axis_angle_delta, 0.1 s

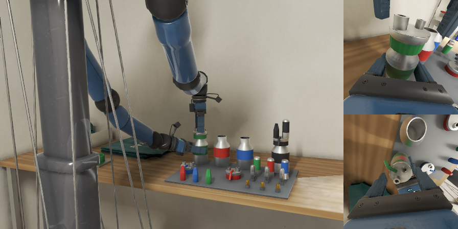R 651 -28 1013, 0 0 -100, -84 -55 0, 78. L 652 -28 916, 68 -69 -26, -71 -70 0, 71. Base. Camera -775 -730 1338, 85 51 -16, 51 -86 -3

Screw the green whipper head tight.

right position: -0.1 0.0 -1.4; rotation: -0.01 -0.06 1.00 4.3
left position: 0.0 0.0 0.0; rotation: 0.50 -0.86 0.10 0.1; gripper: 6.0
base: 0.0 0.0 0.0
